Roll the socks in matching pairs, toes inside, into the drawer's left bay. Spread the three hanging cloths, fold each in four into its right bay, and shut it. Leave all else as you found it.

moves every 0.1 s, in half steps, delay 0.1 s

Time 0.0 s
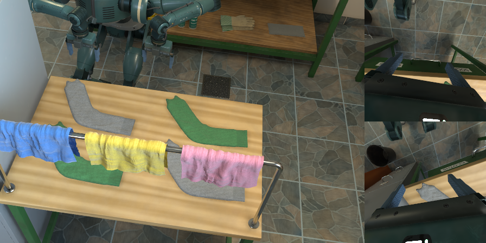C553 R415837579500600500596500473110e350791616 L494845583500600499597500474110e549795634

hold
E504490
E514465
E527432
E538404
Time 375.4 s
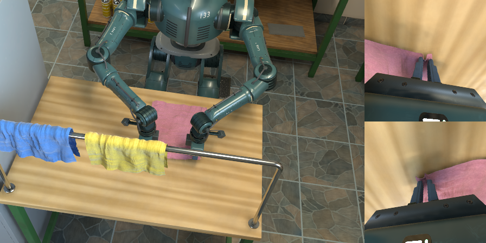C553 R487860477500600499512501599011e438794533 L536859471499600500489500401011e594788515

hold
R499508506502500500497 L502508504500500498497
R499508508 L503506506
L505506506
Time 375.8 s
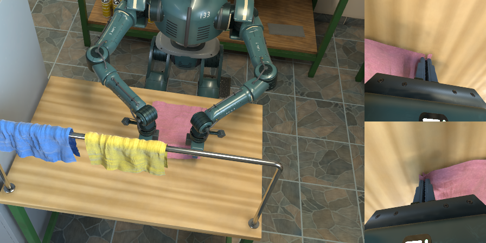C553 R487860477500600500512500599002e438794533 L535859471499600500489500401002e594788515

R499508506 L505508506502498500500
hold
L504506504
hold
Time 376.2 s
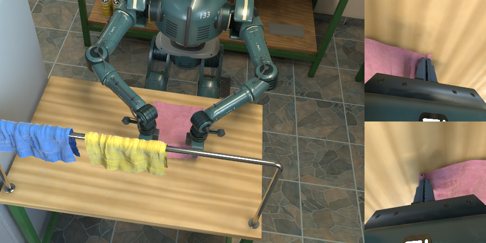C553 R487860478500600500512500599002e437794534 L536859472499600500490500401002e595788515

hold
hold
R496502504500500500500 L502502504
R497496506 L503494506500500498500
R499484508496500500500 L505484509496500498500
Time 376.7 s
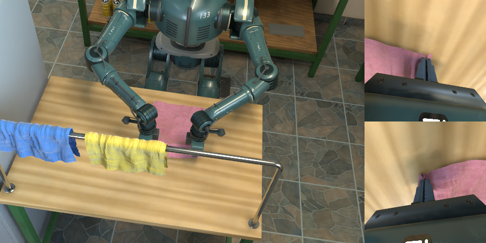C553 R487860479500600499511501599002e437794534 L536859473500600500490500401002e595787515

R501470512494500501500 L505472511494500501500
R504466514494498501500 L504468516494502501500
R501474512496498502500 L502476514
L501488506498500500500
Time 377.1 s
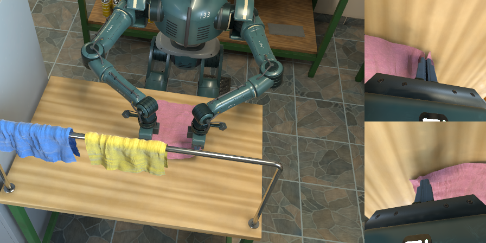C553 R487855481500600496511504599000e434792535 L536854476500600496489496401002e599784516

hold
hold
R500500500 L500500500
R500500500500500500507
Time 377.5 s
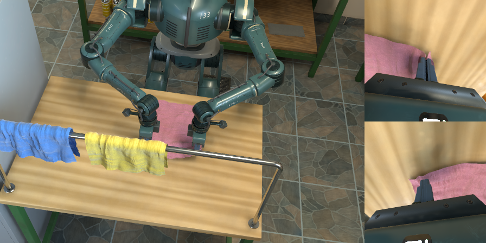C553 R487854482499600495511505599000e433791535 L537853476500600496489496401002e600784516

R502500500
R504500498500500500509
R506500495502500500500
R506500495502500500511
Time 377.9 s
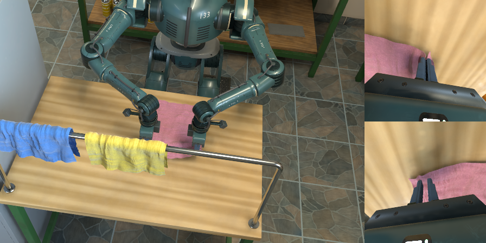C553 R488854481499600496511505599013e433791535 L537853476500600496489496401002e600783516

R508500495502500500500
R508502495504500500513
R505502493
R506502495504500500513
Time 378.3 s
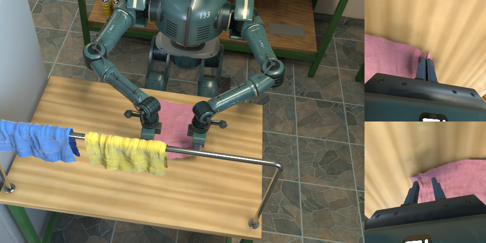C553 R489854480499600498511502599035e436791534 L537853476500600496489496401002e600784516

R506502495
R506502495502500498504
R504506496
R502510496
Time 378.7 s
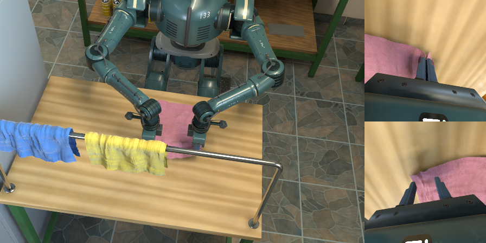C553 R490854479500600500511500599047e438792533 L537853476500600496489496401002e600784516

R502518496
R502522498
R502520498
R500512498500500500503
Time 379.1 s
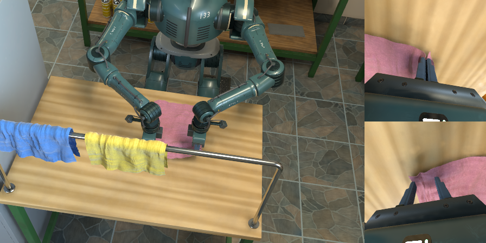C553 R490858479500600500511500599047e439793533 L537853476500600496489496401002e600784516

R500506498
hold
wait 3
R500502500
R500504500
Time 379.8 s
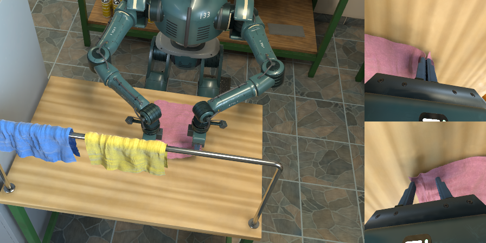C553 R491859478500600500511500599050e439794533 L537853476500600496489496401002e600784516

R500508500
R500508500
R500508502500500500497
R500508502500500500509
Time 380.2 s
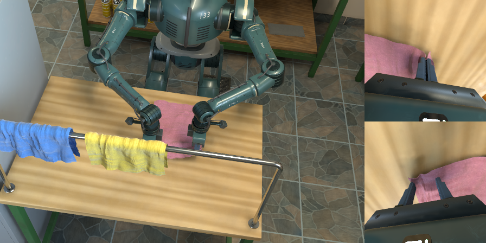C553 R491860478500600500511500599050e440795533 L537853476500600496489496401002e600784516

R498508502500500500497
hold
R501508506502500500492
R501508506
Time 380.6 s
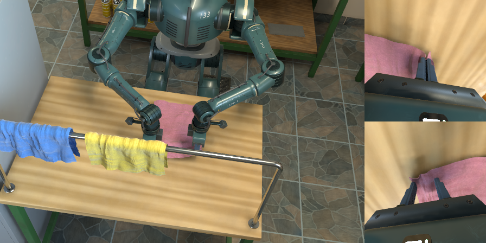C553 R491860478500600500511500599045e439795533 L537853476500600496489496401002e600784516

R501508506500500500496
R499508508
R499508508500500500495
R501508508
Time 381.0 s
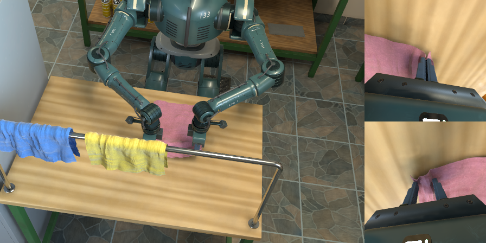C553 R491860479500600499511501599036e439795533 L537853476500600496489496401002e600784516

R501508506502500502496
R501508508
R501508508500500500495
R499508508
